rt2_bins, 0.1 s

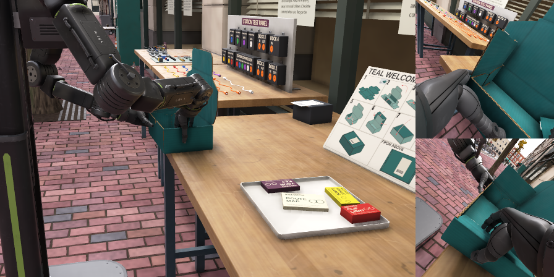R 402 -86 845, -5 5 -100, -7 100 5, 48, tips 12 4 104, 17 64 105, 4 66 105, -11 64 102, -24 63 92. L 355 86 846, 78 -48 -41, -49 -87 10, 81, tips 13 19 98, 18 -97 99, 4 -97 100, -10 -99 97, -24 -96 80. Base. Camera 156 -1387 1236, 24 93 -29, 97 -25 1

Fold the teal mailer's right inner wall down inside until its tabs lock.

0 128 128 126 125 131 128 157 128 128 128 128 129 128 128 128 128 129 127 128 128 128 128 128 128 128 128 128 128 0 129 128 128 128 128 128 128 128 128 128 128 128 128 128 128 128 128 128
